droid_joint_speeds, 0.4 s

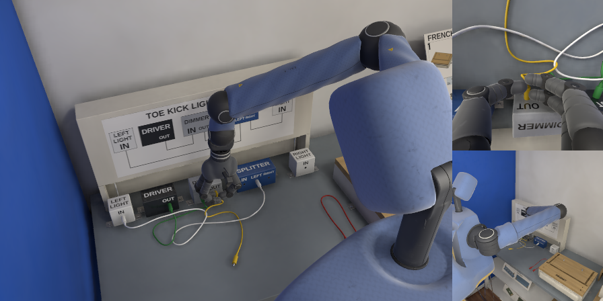R joints 101 22 -115 99 -62 6 82, 773 -17 31, 3 10 -99, 10 99 10, 0, tips 0 -12 159, 15 4 160, -15 13 160. Torso joints 631. Base. Camera -168 310 1030, 73 -28 -63, -40 -91 -6

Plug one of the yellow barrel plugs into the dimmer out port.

[0.03, -0.01, -0.02, 0.06, 0.02, -0.01, 0.06, 1.00, 0.000, 0.000, 0.000, 0.000, 0.000, 0.000, 0.000, 0.000, 0.000, 0.000, 0.000, 0.000, 0.000]
